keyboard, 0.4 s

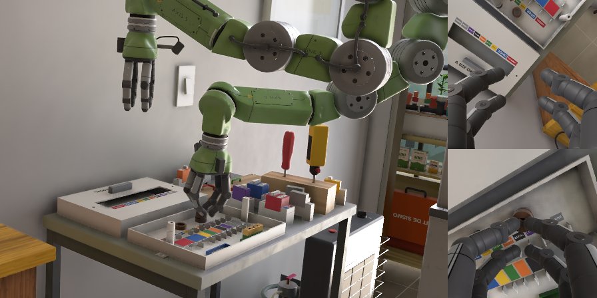R -10 430 1345, -6 100 5, 89 3 45, 4, tips 18 -10 146, 18 10 146, -18 10 146, -18 -10 146. L -168 186 1280, 0 100 0, 0 0 -100, 39, tips 18 27 146, 18 -28 147, -18 -28 147, -18 28 147. Base. Camera 1313, 2 21 98, 100 -8 0

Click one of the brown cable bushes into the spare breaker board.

R> d3 f13 w1 x3 thumb 0 4 -1 index 0 -3 -2 middle 0 -7 -2 ring 0 6 -2 L> x1
